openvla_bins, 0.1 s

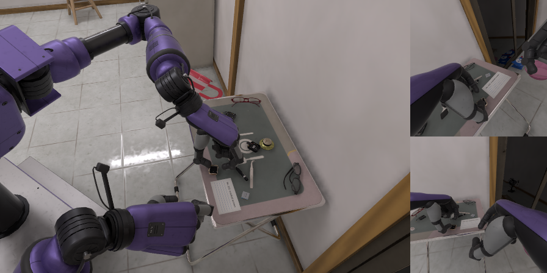R -62 200 821, 14 2 99, 98 14 -14, 19, tips 29 50 196, 29 115 198, 11 76 130, -17 70 115, -38 68 104. L 41 110 968, -1 79 62, -98 -13 14, 17, tips 29 -52 195, 29 -113 198, 11 -76 129, -17 -70 116, -37 -69 104. Camera 844, 0 -65 -76

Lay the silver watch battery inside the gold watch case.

128 128 128 128 128 128 29 128 128 128 128 128 128 128 128 128 128 128 128 128 128 128 140 138 120 134 133 130 17 127 129 129 127 128 129 128 128 130 127 128 129 128 129 129
